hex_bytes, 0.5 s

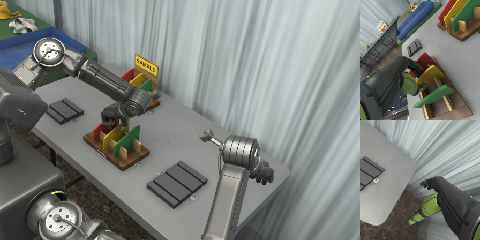R 239 702 677, 0 100 0, 66 0 75, 96, tips 15 -12 123, 21 106 124, 4 106 125, -13 107 122, -28 104 102. L -135 856 1065, -6 100 4, 73 7 -68, 22, tips 15 -28 124, 24 -66 125, 6 -65 125, -10 -41 61, -22 -40 55. Base. Camera 945, 6 60 80, 99 -11 0

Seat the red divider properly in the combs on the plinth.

8017FA7FD8008008000008008008008008008008008008008008008008008008007F25F956C80481C7FBC5080080080080080080080080080080680882680B80783A800800800
